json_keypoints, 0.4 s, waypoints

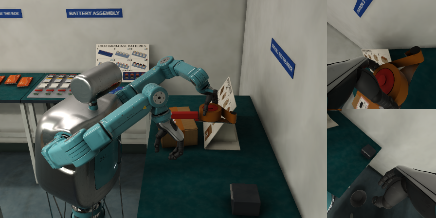R 507 -179 386, -36 -9 -93, 90 24 -37, 35, tips 15 22 124, 21 72 125, 4 72 125. L 506 388 288, -1 1 -100, -16 -99 0, 96, tips 15 12 123, 21 -107 123, 4 -104 125. Base. Camera 916 -1132 1066, -35 82 -45, 92 39 -1
{"right": {"points": [549.9, -168.7, 497.2, 482.3, -186.1, 395.8, 531.7, -172.6, 375.5], "thumb": [15.0, 21.9, 124.3], "index": [21.2, 72.0, 125.3], "middle": [3.9, 71.8, 125.0]}, "left": {"points": [506.9, 387.0, 408.4, 496.8, 330.3, 288.2, 515.5, 444.8, 288.7], "thumb": [14.9, 11.9, 122.8], "index": [21.0, -106.8, 123.3], "middle": [3.9, -104.3, 125.3]}, "base": [0.0, 0.0, 0.000]}

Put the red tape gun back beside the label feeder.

{"right": {"points": [548.9, -167.1, 497.8, 481.4, -184.9, 396.4, 530.8, -171.4, 376.1], "thumb": [15.1, 21.8, 124.4], "middle": [3.6, 71.5, 124.8]}, "left": {"points": [505.6, 388.3, 409.9, 496.5, 335.4, 289.9, 513.8, 441.7, 290.0], "thumb": [15.4, -25.0, 125.9], "index": [20.3, -82.4, 127.9], "middle": [3.9, -90.6, 126.2]}, "base": [12.1, -18.6, -0.068]}
